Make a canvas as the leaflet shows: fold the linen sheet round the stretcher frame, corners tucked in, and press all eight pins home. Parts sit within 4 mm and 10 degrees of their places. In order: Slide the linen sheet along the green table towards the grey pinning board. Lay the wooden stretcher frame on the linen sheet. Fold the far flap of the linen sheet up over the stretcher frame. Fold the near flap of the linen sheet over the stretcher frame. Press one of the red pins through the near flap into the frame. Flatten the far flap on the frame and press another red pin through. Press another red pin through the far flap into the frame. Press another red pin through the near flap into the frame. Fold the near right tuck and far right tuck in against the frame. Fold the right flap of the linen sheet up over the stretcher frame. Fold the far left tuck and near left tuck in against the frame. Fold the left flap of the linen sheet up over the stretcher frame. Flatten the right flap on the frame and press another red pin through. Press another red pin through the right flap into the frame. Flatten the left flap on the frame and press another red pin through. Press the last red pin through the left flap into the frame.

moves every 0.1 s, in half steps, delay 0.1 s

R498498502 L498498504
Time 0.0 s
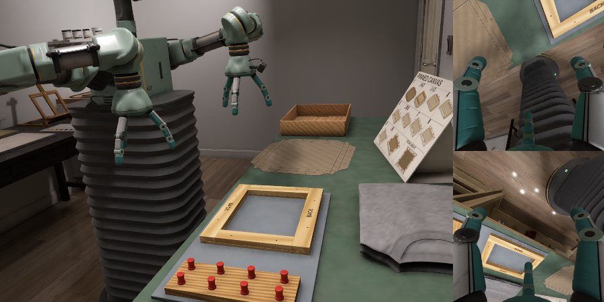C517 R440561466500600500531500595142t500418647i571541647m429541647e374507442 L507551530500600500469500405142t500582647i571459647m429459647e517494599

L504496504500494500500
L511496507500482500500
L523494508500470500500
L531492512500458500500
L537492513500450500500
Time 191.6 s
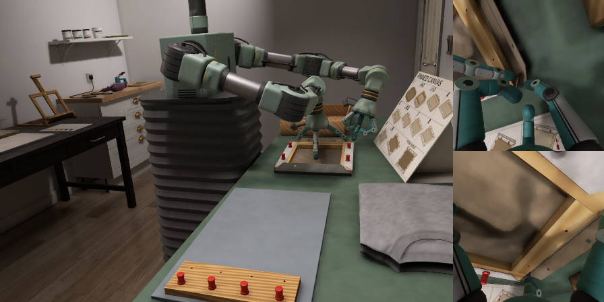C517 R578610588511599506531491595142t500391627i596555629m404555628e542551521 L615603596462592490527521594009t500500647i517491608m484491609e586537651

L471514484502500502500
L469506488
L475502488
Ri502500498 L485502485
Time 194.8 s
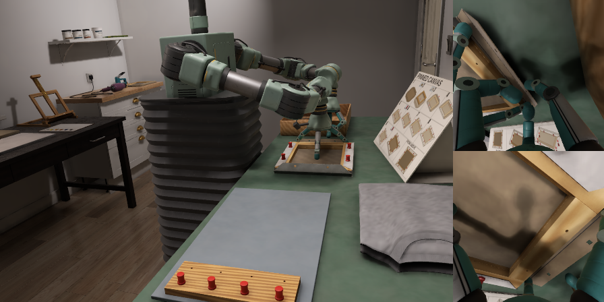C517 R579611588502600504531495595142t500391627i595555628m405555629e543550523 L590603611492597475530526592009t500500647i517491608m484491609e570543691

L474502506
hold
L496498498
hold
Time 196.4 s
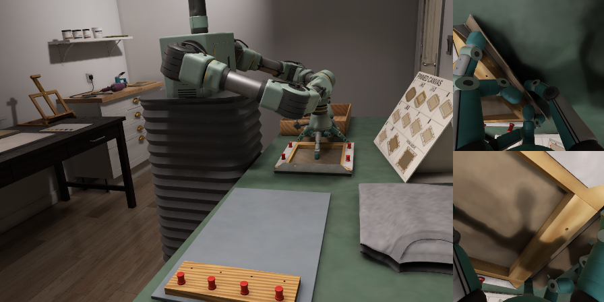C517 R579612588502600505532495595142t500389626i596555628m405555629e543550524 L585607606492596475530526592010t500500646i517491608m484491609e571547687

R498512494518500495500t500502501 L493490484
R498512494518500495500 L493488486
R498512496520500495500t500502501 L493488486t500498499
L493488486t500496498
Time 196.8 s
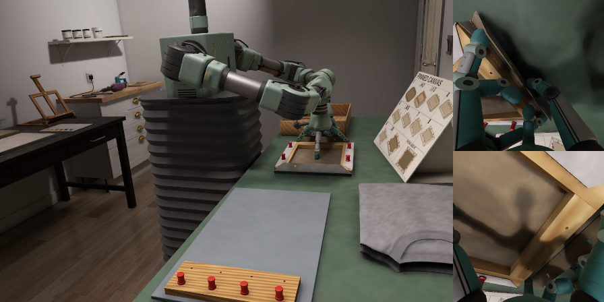C517 R579611588503600506533493594142t500390627i596555628m405555629e543550523 L585606604492597475530526592012t500505649i517491608m484491609e571547686

R496512496t500502501 L493488486
R496512496520498495500 L493488486t500493497
R496504496528498492500 Lt500492496
R496492494537498487500 L495492488t500490495
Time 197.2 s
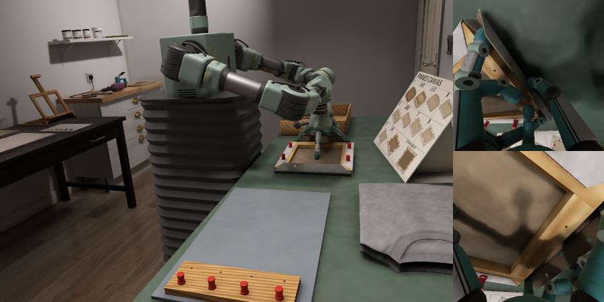C517 R579610588503600509532491594142t500391627i596555629m405555629e542551521 L584605603492597475530526592014t500506650i517491608m484491609e572546685

R495482492547498485500t500502502 L495494488
R493476488555500482500 L495494488t500489494
R493474484559500480500 L495494488t500488493
R491472481559500480500t500503502 L493494486t500489494
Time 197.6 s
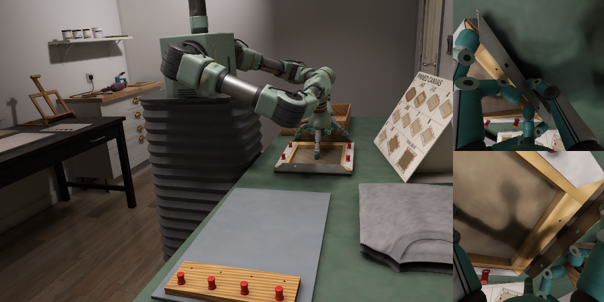C517 R579605587509597524531475592142t500390627i596555628m405555629e539554514 L584604603492597475530526592011t500502648i517491608m484491609e572546685

R488474477561498480500 L493490486
R488478475559498480500t500503502 L495486488
R490488479547498485500 L495484486t500496498
L495482486t500497498
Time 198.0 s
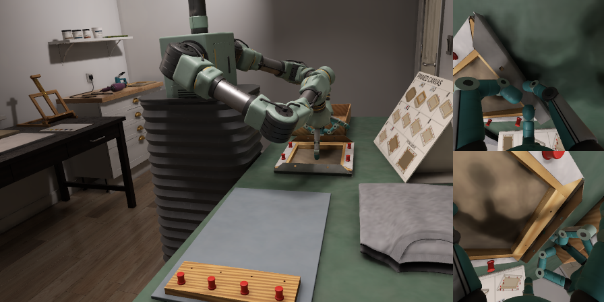C517 R578599585516588545528452583142t500392627i596555628m405555629e530561503 L583603601491597475530526592011t500497645i517491608m484491609e573546684

L493484482
L493486480t500499499
L492492476
R498518500516498495500t500499500 L492496476t500501500
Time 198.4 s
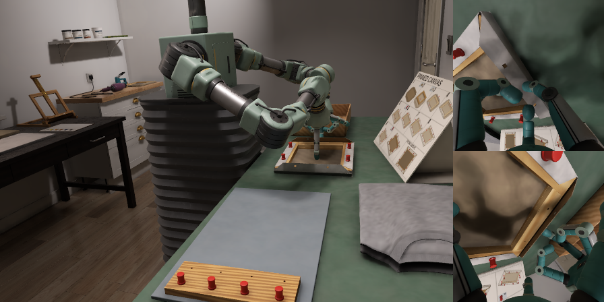C517 R578597584518585550528447580142t500393628i596555628m405555629e526564500 L583601599491596475530526592012t500496645i517491608m484491609e574546682

L492502476t500501501
L492506478t500501501
Rt500499500 L493510480t500501501
L493514482
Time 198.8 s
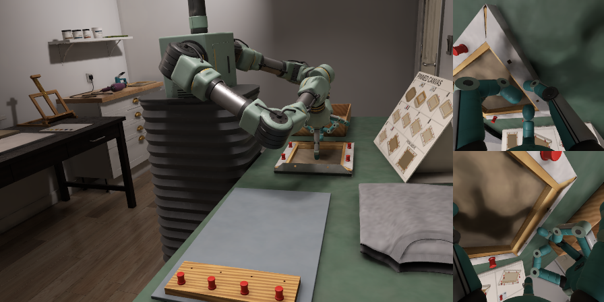C517 R578597584518585550528447580142t500392627i596555628m405555629e526564500 L582601596492596475530526592010t500499646i517491608m484491609e575547679

L493514484
Rt500499500 L495514488
Lt500502501
hold
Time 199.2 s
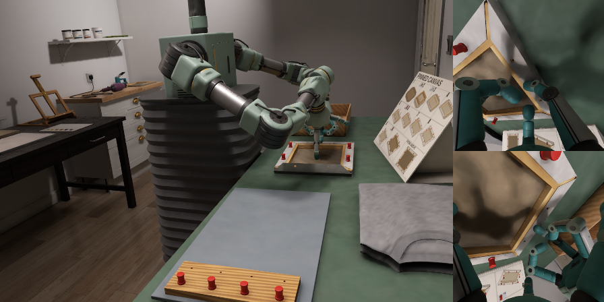C517 R578597584518584550527447580142t500391627i596555628m405555629e526564500 L581602595492596475531526592011t500498645i517491608m484491609e575548678

Lt500503502
hold
Lt500504503
hold
L498506494t500504503
Rt500499500 L500498500t500505503
R496516498 L503486508
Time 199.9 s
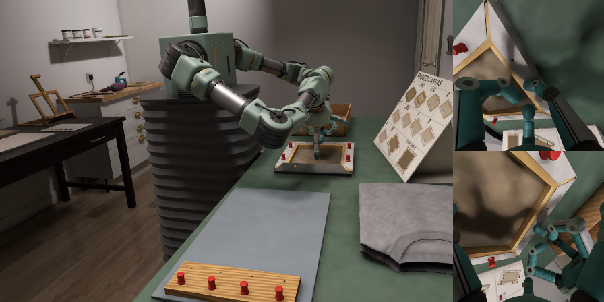C517 R578597584518584550527446580142t500391627i596555628m405555629e526564500 L581602594492596475531526591010t500499646i517491608m484491609e575548678

R496496498 L508470524t500505503e500472524
R496470494 L513454541502500500500t500505503
R491438481 L515436543502506498500
R479412463510498497500t500503503i496497503m504498503 L508426530504512498500
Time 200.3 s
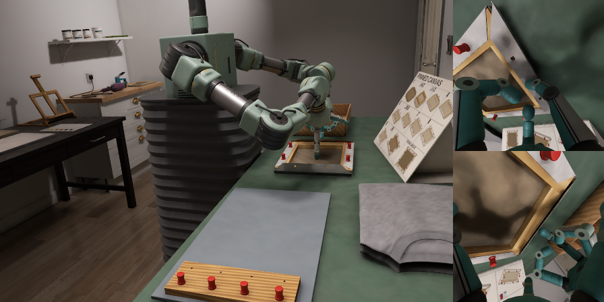C517 R578594583518583553527444578142t500390627i596555628m405555629e526564498 L583597599491597476531526591011t500503649i517491608m484491609e575543682

R459418431502500498500t500512510i488493509m512493509 L495436482508524497500t500499500
R443444400494500500500t500512509 L481456433512536499500t500497498
R429472377490498503500t500513509i489494508m510494507 L472478394514546501500
R424486365486498505500t500514509i492495506m507496505 L469488374514550501500t500498498
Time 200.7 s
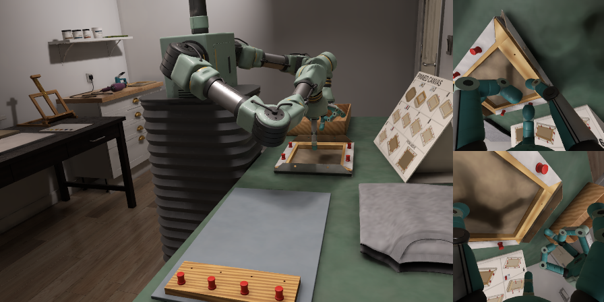C517 R573584574519583553527444578142t500402636i585549636m415549637e523559491 L582590596489597480542523588010t500502648i517491608m484491609e578538679

R422492363486498505500t500512507i489494508m512493508 L467492370514550501500
R420494365484498505500t500510506i490494507m511494507 L465492372512550503500
R420494367484498505500t500508504i490494506m510494506 L465492374512550503500
R420494365484498505500t500506502i490494503m508495503 L465492372510550505500
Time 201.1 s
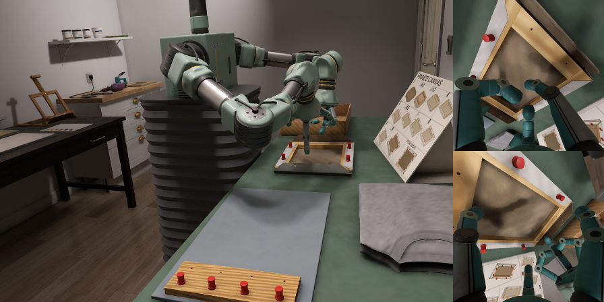C517 R561583552517587547527450582142t500416645i574543645m426543644e511554475 L578589576484598491564517575009t500500646i517491608m484491609e586535655

R420494365484498505500t500506501i491495502m509495502 L465492372510550505500
R420496365484498505500t500505500i489494500m511493500 L465492372511550507500
R420496365486498505500t500506500i490495500m510494500 L467492372509550509500
R422498365486498505500t500509500i491495500m510495500 L467492374509550511500
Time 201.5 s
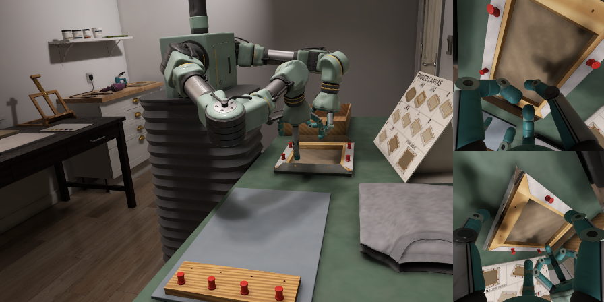C517 R549583531514591540527458586129t500424647i561535647m439535647e494548462 L572588557480598502581516556010t500500646i517491608m484491609e587531629

R422498367486498505500t500509500i491495500m510494500 L467492374507550512500
R422498367486500505500t500508500i491494500m510494500 L467492378507548512500
R422498367488500505500t500508500i491495500m510494500 L470492394505542512500
R422498367488500505500t500508500i491494500m510494500 L476492415503534510500
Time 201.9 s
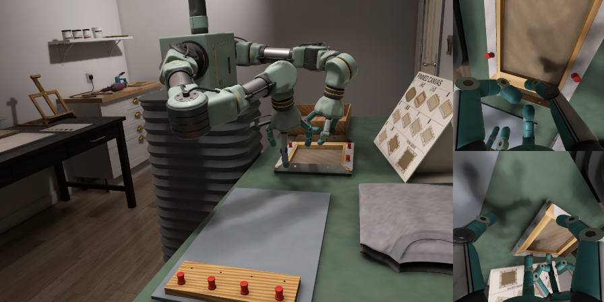C517 R537583510512593534528464589104t500435647i550529647m451528647e475539453 L567587537475596513592520534010t500500646i517491608m484491609e580525603

R420500367488498505500t500508500i490494500m510494500 L484494447
R422500367486498503500t500509500i490494500m510494500
R423500369486498503500t500509500i490494500m510494500
R422498367486500503500t500509500i489494500m511494500
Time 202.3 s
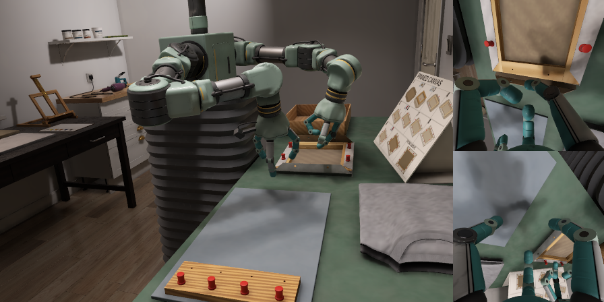C517 R525584489510595528528470591079t500446647i539522647m462521647e455530450 L565587528473595517595523523010t500500646i517491608m484491609e572523589

R422498367488500505500t500509500i489494500m511494500
R420498365488500505500t500511500i489494500m511494500 L498498502500500500500
R420500365488498505500t500512500i489493500m511494500
R420500365488498505500t500513500i494497500m505497500
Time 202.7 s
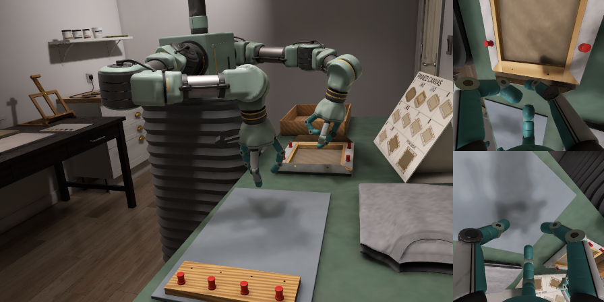C517 R512584465507597522528477593048t500460647i524514647m477513647e437519452 L565587528473595517595523523010t500500646i517491608m484491609e571523588

R422500365486498503500t500513499i494497499m505497499
R422498367486500503500t500513500m503498500
R420498367486500503500t500503499i495497498m505497498
R420498367486500505500t500508497i486492494m514492494
